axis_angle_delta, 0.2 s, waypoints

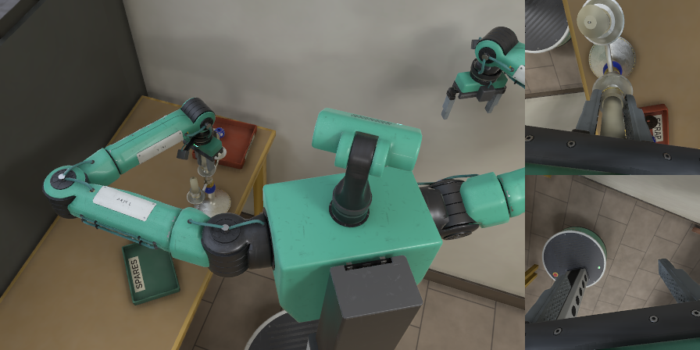R 354 -416 1231, 0 0 -100, 0 -100 0, 110. L 473 274 1017, 0 0 -100, 74 67 0, 28. Base. Camera -460 257 2207, 58 -9 -81, -17 -98 -1

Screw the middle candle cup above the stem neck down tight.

right position: 0.0 0.0 0.0; rotation: -0.43 -0.90 -0.06 0.1
left position: 0.0 0.0 0.0; rotation: 0.01 0.03 -1.00 1.5; gripper: 0.0
base: 0.0 0.0 0.0
